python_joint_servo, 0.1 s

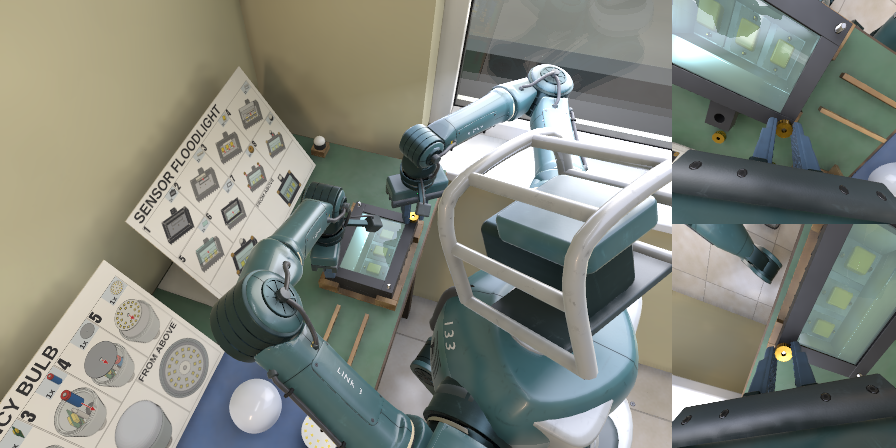R joints 93 68 -85 135 -84 94 -69, 317 -240 846, 0 0 -100, 69 73 0, 20. L joints 125 -1 -122 94 -52 61 100, 399 -48 846, 1 0 -100, -43 90 0, 21. Torso joints 245. Base. Camera 77 351 1721, 34 -46 -82, -84 -54 -5
right.servo_j([1.621, 1.185, -1.487, 2.360, -1.464, 1.648, -1.205])
right.gripper.move(0.020)
left.servo_j([2.178, -0.019, -2.133, 1.636, -0.912, 1.066, 1.740])
left.gripper.move(0.021)
torso.move(0.245)
base.move(0.000, 0.000, 0.000)

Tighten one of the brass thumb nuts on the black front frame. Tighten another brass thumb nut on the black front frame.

right.servo_j([1.663, 1.180, -1.526, 2.358, -1.453, 1.636, -0.696])
right.gripper.move(0.015)
left.servo_j([2.115, 0.022, -2.054, 1.639, -1.006, 1.132, 1.295])
left.gripper.move(0.015)
torso.move(0.243)
